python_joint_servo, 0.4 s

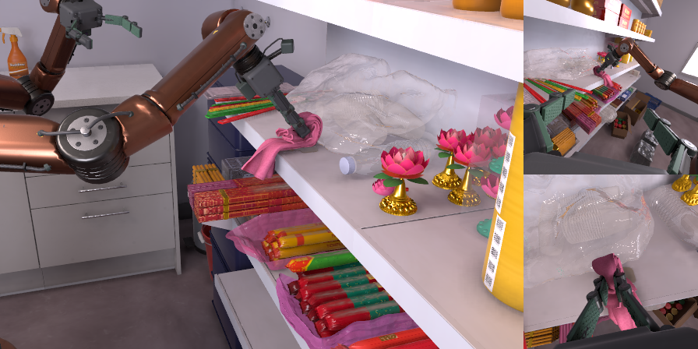R joints 80 39 -25 59 -136 86 20, 856 -210 1122, 61 1 -79, 1 -100 0, 12. L joints 41 54 15 116 -81 76 -14, 513 176 1264, 50 -81 -30, -86 -50 -7, 138. Torso joints 359. Camera 412 -1279 1491, 29 87 -39, 95 -31 1
right.servo_j([1.404, 0.677, -0.443, 1.038, -2.368, 1.509, 0.350])
right.gripper.move(0.012)
left.servo_j([0.715, 0.947, 0.257, 2.022, -1.421, 1.326, -0.245])
left.gripper.move(0.138)
torso.move(0.359)

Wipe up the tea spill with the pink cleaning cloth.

right.servo_j([1.409, 0.667, -0.447, 0.991, -2.373, 1.475, 0.327])
right.gripper.move(0.007)
left.servo_j([0.717, 0.947, 0.255, 2.020, -1.421, 1.326, -0.246])
